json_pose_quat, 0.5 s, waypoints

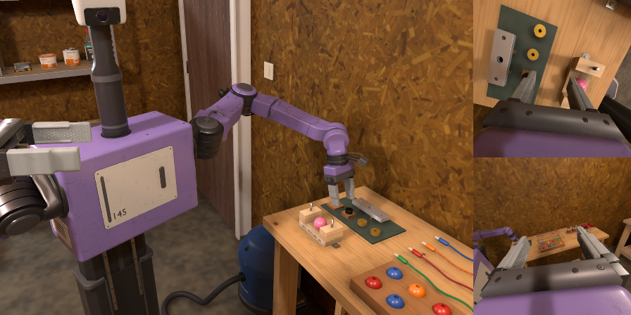R 368 -204 571, 52 85 -7, 85 -52 4, 94. L 311 620 107, 27 -4 -96, -16 -99 0, 62. Base. Camera 841 -365 757, -66 63 -42, 70 72 -2
{"right": {"position": [0.368, -0.204, 0.571], "rotation": [0.321, -0.629, -0.372, -0.602], "gripper": 0.094}, "left": {"position": [0.311, 0.620, 0.107], "rotation": [0.011, 0.987, -0.080, 0.137], "gripper": 0.062}, "base": [0.000, 0.000, 0.000]}

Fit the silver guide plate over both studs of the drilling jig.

{"right": {"rotation": [0.321, -0.629, -0.373, -0.602]}, "left": {"position": [0.350, 0.752, 0.074], "rotation": [0.016, 0.982, -0.150, 0.110]}, "base": [0.000, 0.000, -0.001]}
